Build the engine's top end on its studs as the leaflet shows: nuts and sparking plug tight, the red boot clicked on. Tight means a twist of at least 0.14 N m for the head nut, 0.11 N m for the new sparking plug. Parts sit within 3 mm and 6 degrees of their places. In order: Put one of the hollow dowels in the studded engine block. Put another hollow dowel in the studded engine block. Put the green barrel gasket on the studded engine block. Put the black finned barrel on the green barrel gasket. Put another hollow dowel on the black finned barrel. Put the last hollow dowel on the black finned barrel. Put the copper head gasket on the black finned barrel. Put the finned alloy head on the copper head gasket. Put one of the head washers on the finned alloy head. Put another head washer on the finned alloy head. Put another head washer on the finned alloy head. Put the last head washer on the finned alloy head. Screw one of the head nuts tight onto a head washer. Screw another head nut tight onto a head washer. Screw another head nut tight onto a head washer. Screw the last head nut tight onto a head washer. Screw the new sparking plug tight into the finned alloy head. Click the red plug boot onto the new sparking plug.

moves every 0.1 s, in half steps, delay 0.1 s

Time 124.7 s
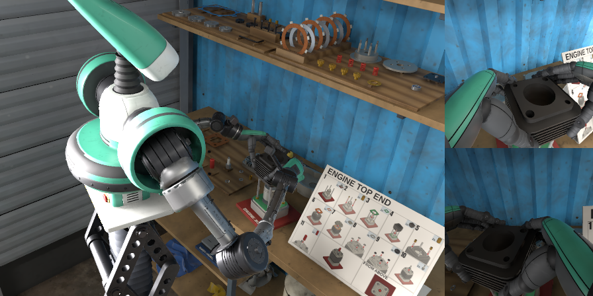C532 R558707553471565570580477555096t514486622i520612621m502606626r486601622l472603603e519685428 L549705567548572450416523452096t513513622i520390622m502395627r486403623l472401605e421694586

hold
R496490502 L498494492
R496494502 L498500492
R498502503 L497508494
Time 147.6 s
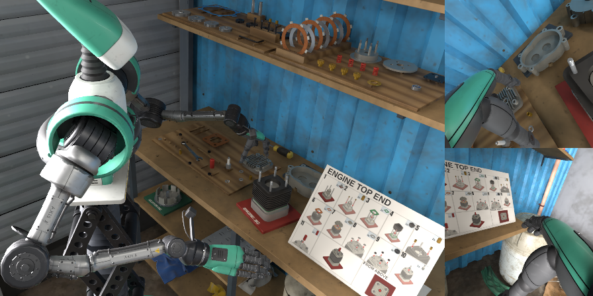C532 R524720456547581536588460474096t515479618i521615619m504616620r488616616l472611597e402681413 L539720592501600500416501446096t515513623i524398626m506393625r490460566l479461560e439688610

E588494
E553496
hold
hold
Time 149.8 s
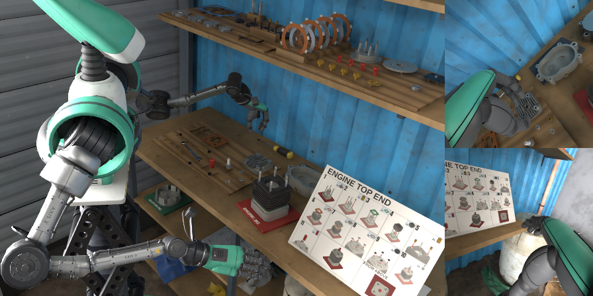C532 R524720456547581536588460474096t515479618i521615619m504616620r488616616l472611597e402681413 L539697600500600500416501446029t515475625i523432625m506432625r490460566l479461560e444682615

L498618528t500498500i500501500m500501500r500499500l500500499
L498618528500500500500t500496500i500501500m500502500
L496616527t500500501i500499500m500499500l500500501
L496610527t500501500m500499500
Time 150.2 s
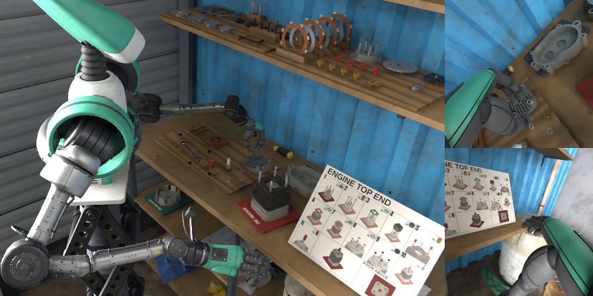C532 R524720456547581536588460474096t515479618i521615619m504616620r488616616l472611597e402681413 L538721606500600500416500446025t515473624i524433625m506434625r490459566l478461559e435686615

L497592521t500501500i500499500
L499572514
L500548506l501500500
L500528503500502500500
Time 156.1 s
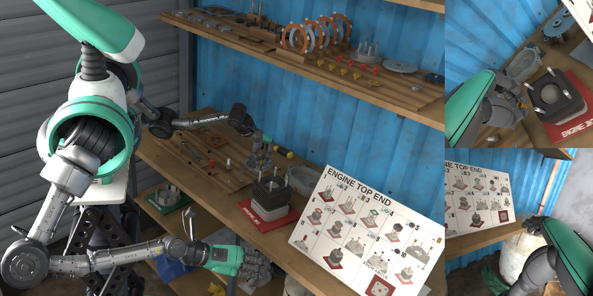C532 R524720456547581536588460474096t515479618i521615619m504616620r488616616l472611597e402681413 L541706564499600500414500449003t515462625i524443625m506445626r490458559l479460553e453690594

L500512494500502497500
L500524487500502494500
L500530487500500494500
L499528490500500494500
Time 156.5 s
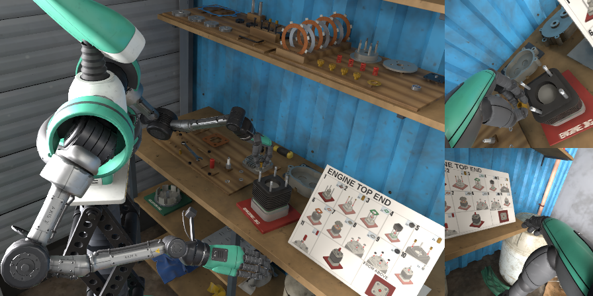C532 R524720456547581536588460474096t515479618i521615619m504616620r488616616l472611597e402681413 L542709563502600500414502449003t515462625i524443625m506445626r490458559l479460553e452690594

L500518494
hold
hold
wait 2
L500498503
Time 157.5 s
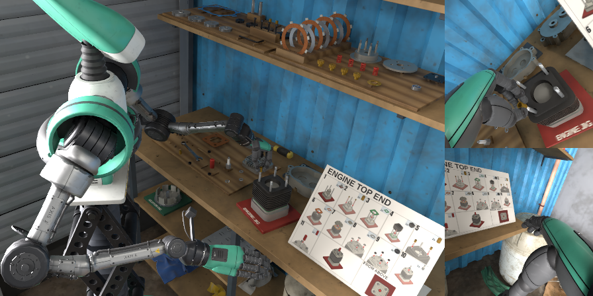C532 R524720456547581536588460474096t515479618i521615619m504616620r488616616l472611597e402681413 L542713562504600501414504449003t515462625i524443625m506445626r490458559l479460553e450692594

L500508500
hold
hold
hold
L500506500
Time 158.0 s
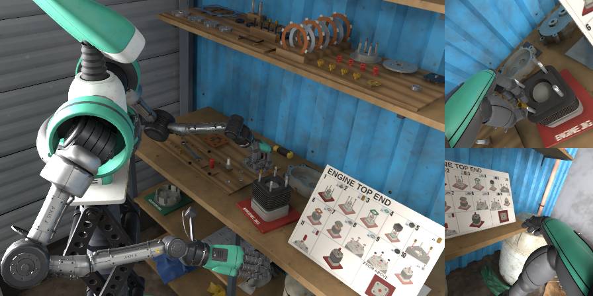C532 R524720456547581536588460474096t515479618i521615619m504616620r488616616l472611597e402681413 L542715562504600501414504449003t515462625i524443625m506445626r490458559l479460553e449692594

L500516500
L500528500
L500532500
L498528501
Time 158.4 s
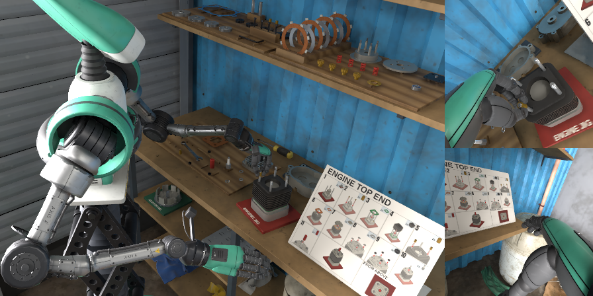C532 R524720456547581536588460474096t515479618i521615619m504616620r488616616l472611597e402681413 L542719562504600501414503449003t515462625i524443625m506445626r490458559l479460553e448693593

L500520500
L500512500
hold
hold
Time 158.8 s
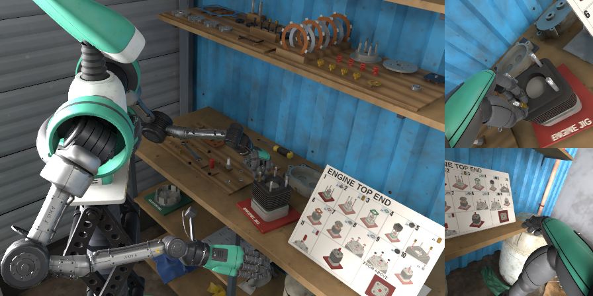C532 R524720456547581536588460474096t515479618i521615619m504616620r488616616l472611597e402681413 L542723562504600501414503449003t515462625i524443625m506445626r490458559l479460553e447694593

hold
L500500500t501493498i499503499m500505497r500500501l500500501
L500504500
L500508500
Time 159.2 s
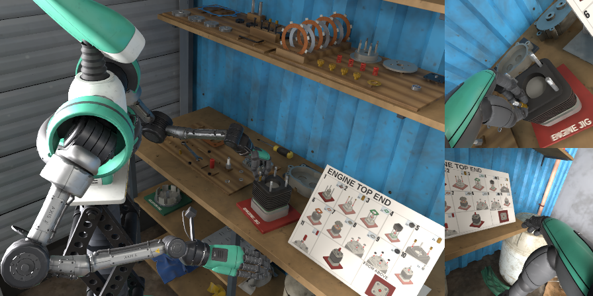C532 R524720456547581536588460474096t515479618i521615619m504616620r488616616l472611597e402681413 L542723562504600501414503449003t516462625i524443625m506445625r490458560l478460554e447694593

L500508500
L498506501
hold
L500500500t499492497i499504499r500500499l501500499
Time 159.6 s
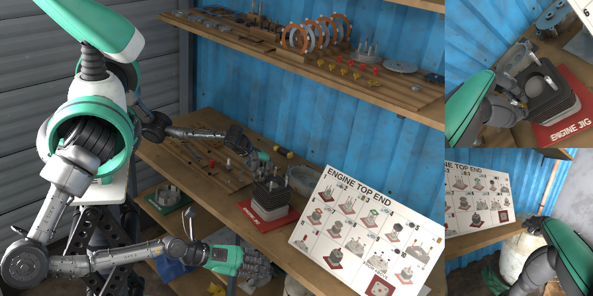C532 R524720456547581536588460474096t515479618i521615619m504616620r488616616l472611597e402681413 L542724562504600501414504449003t516462625i524443625m506445625r490458560l477460554e446694593

hold
Lr500500498
Lt499491498
hold
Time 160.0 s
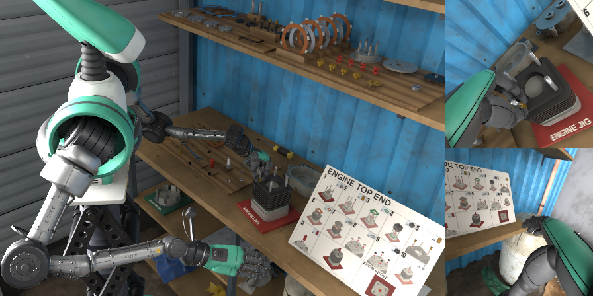C532 R524720456547581536588460474096t515479618i521615619m504616620r488616616l472611597e402681413 L542724562504600501414503449003t516462625i524443625m506445625r490459559l477460553e446694593

hold
L500500503
L500502503
hold
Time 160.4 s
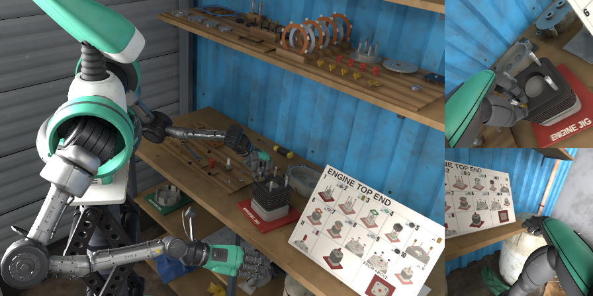C532 R524720456547581536588460474096t515479618i521615619m504616620r488616616l472611597e402681413 L542724562504600501414503449003t516462625i524443625m506445625r490459558l477460553e446694593

L500504503
L498504501t499491497r500499499l501499499
hold
L497504500
L499504498
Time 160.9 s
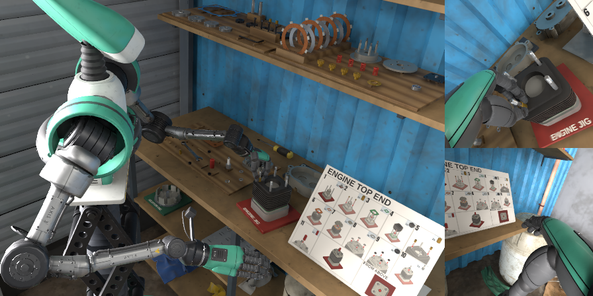C532 R524720456547581536588460474096t515479618i521615619m504616620r488616616l472611597e402681413 L542724562504600500414504449002t516461625i524443625m506445625r491458558l477459553e446694593

hold
L502504499
hold
L503504500
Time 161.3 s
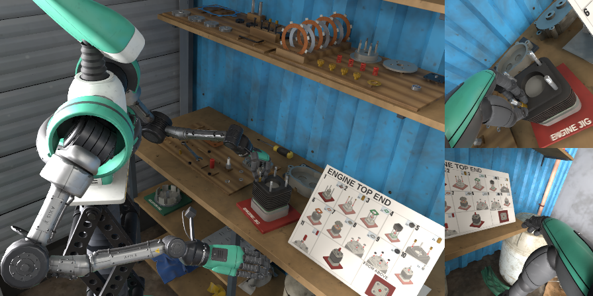C532 R524720456547581536588460474096t515479618i521615619m504616620r488616616l472611597e402681413 L542724562504600501414504449002t515461625i524443625m506445625r491458558l477459552e446694593

hold
L501504502
hold
L498504501t500493498i499503499m500503499
Lt500498500i500501500m500501500l501500500
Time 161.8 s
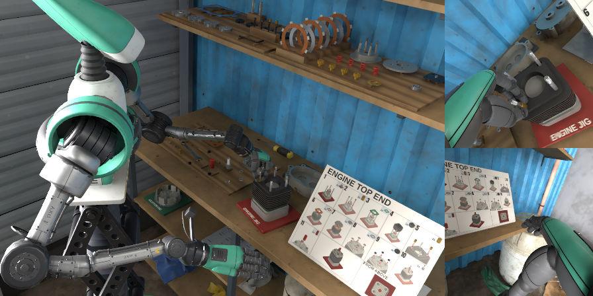C532 R524720456547581536588460474096t515479618i521615619m504616620r488616616l472611597e402681413 L542724562504600501414504449003t515462625i524443625m506445625r491458558l477459552e446694593

Lt500501500i500499500m500499500l500500501
Lt500502500i500499500l500500501
Lt500503500i500498500m500498500l501500500
L500504500t500503500i500497500m500497500l501500500
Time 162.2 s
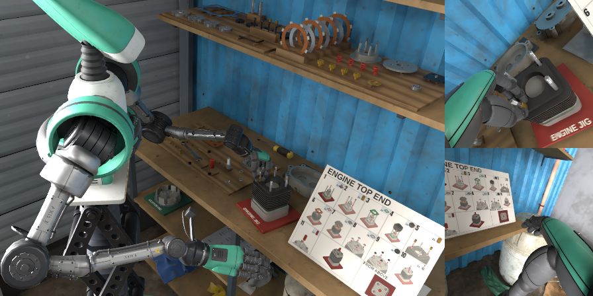C532 R524720456547581536588460474096t515479618i521615619m504616620r488616616l472611597e402681413 L542724562504600501414504449004t516462625i524441625m506444625r490458558l476459553e446694593

Lt499507500i500494500m500494500r500501501l501500501
Lt500508499i500492500m500492500r500502504l501501503
Lt500505499i500495500m500494500r500501505l501502505
Lm500497500r500501506l501501504
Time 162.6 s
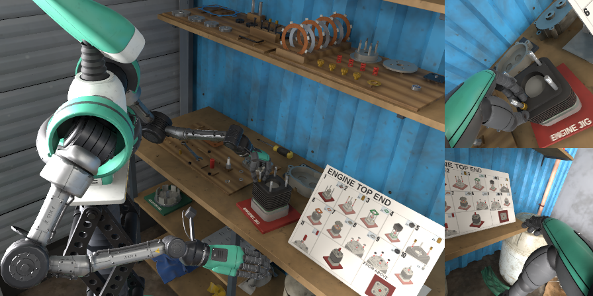C532 R524720456547581536588460474096t515479618i521615619m504616620r488616616l472611597e402681413 L542724562504600501414504449017t515469625i524436625m506438625r491459559l477459554e446694593

Li500501500l501501503
hold
Li500502500r499500501l501500501
hold
Lr500500501
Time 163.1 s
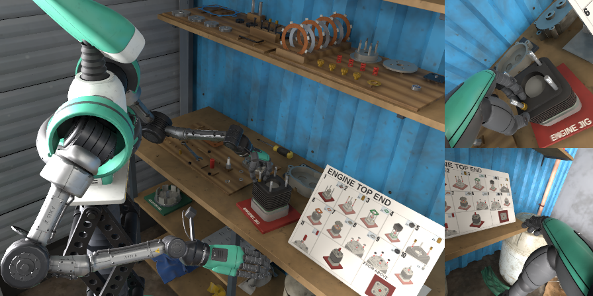C532 R524720456547581536588460474096t515479618i521615619m504616620r488616616l472611597e402681413 L542724562504600501414504449020t515471624i524435625m506436625r490460566l478461559e446694593

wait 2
L500480500
L500456500
L502440499
L498444501t500503500i500497500m500497500
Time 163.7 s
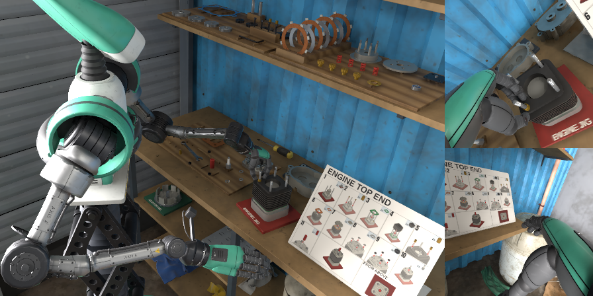C532 R524720456547581536588460474096t515479618i521615619m504616620r488616616l472611597e402681413 L542718562504600501414504449020t515471624i524436625m506435625r490460566l479461559e448693593

L494462508
L484478519
L467486538
L450484558501502502500
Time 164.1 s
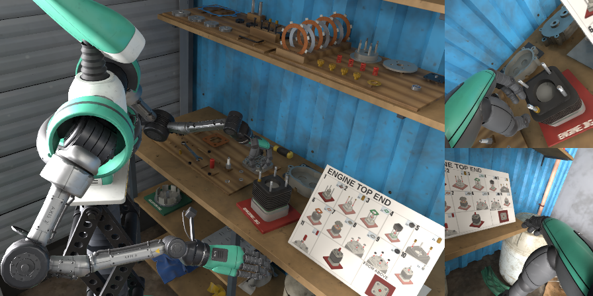C532 R525720456547581536588460474096t515479618i521615619m504616620r488616616l472611597e402681413 L539711565504600501414504449026t515474624i524433625m506433625r490460566l479461559e446693596

L433488575500504503500
L423496589500504503500e416490577
L417510594500504503500
L417522594500504503500
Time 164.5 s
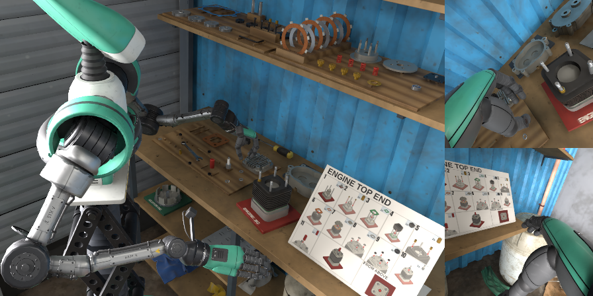C532 R524720456547581536588460474096t515479618i521615619m504616620r488616616l472611597e402681413 L525709581503600501413503451026t515474624i524433625m506433625r490460566l479461559e429691611

L419532593500504503500
L419538593500504503500
L419542593500504500500
L419542593500504500500
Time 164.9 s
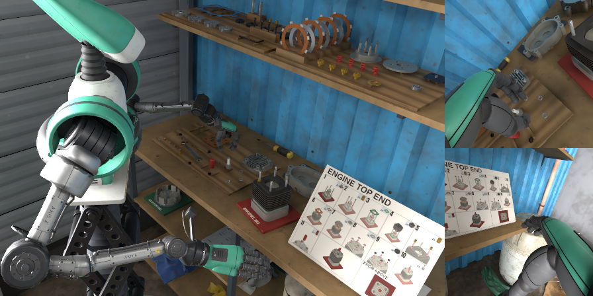C532 R524720456547581536588460474096t515479618i521615619m504616620r488616616l472611597e402681413 L508717601502600500411502454026t515474624i524433625m506433625r490460566l479461559e403681623

L417542591500504503500
L417544591500504503500
L419544593501504502500
L417544594501504502500
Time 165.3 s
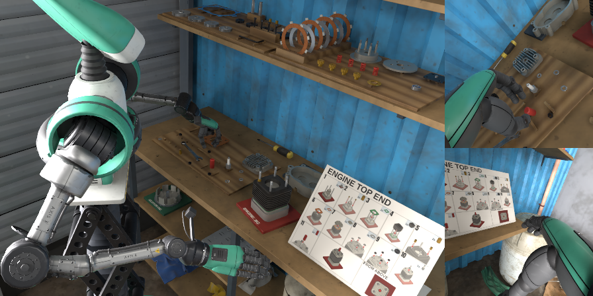C532 R524720456547581536588460474096t515479618i521615619m504616620r488616616l472611597e402681413 L493724618502600500410501457026t515474624i524433625m506433625r490460566l479461559e386672624

L417544594500504503500e431482462
L417544594500504503500e444512443
L422544590e460532434
L428546582501502502500e475530445
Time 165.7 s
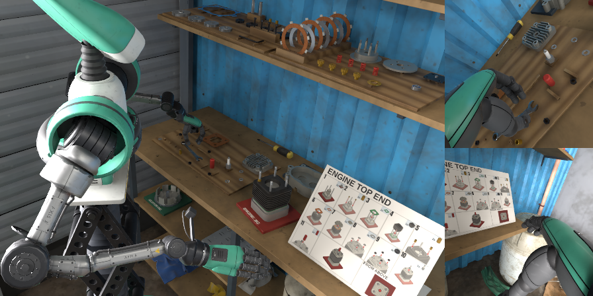C532 R524720456547581536588460474096t515479618i521615619m504616620r488616616l472611597e402681413 L474735641501600500409501460026t515474624i524433625m506433625r490460566l479461559e369670613

L441542566501504502500e489526462
L455538549e496516480
L473528530e499508493
L489518515
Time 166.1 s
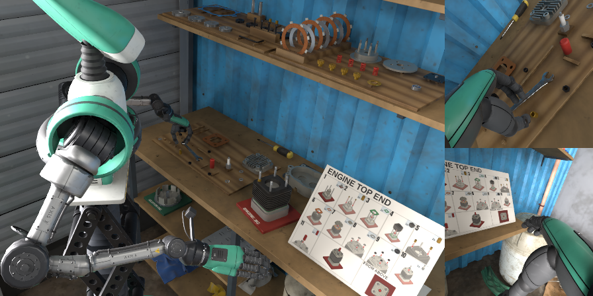C532 R524720456547581536588460474096t515479618i521615619m504616620r488616616l472611597e402681413 L462743654500600500408500461026t515474624i524433625m506433625r490460566l479461559e367674608

L498510504
L500502500
hold
hold
hold
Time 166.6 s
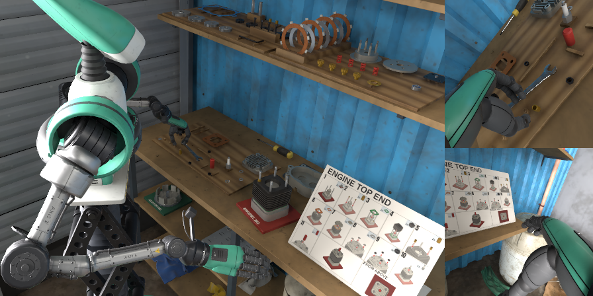C532 R524720456547581536588460474096t515479618i521615619m504616620r488616616l472611597e402681413 L461745655500600500408500461026t515474624i524433625m506433625r490460566l479461559e367674608

hold
L502500499
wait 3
L503510495
L506524492
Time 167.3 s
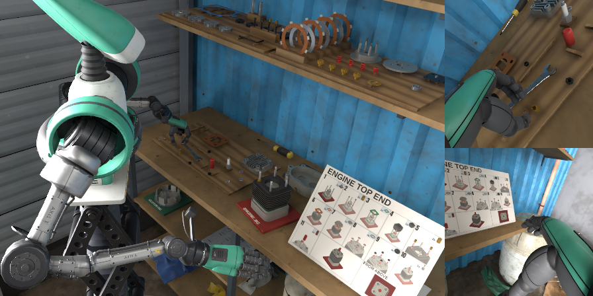C532 R524720456547581536588460474096t515479618i521615619m504616620r488616616l472611597e402681413 L461745654500600500408500461026t515474624i524433625m506433625r490460566l479461559e368674608

L506536492
L505542493
L502536496
L502526499
